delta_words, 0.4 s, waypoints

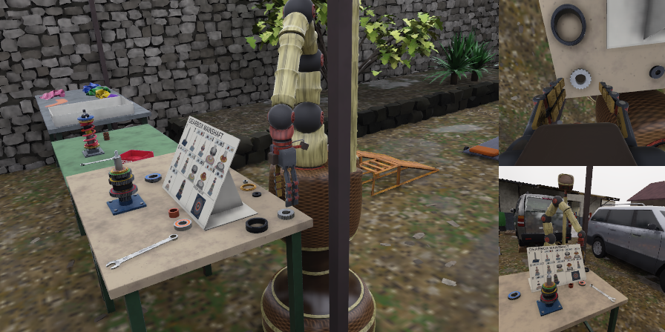R 79 594 1281, 0 100 2, -43 -1 90, 75. Base. Camera 670, -3 35 94, 100 7 0

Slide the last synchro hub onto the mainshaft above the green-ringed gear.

R down 38 near 3 tipnear 1 B500500500
